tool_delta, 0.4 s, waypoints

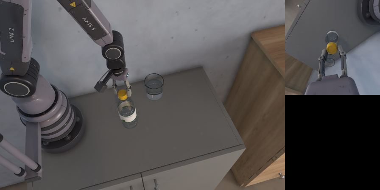R -103 631 457, 0 100 -1, -97 1 25, 30. Camera 853, -5 82 57, 100 6 0

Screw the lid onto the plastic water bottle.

R500501496498500500511
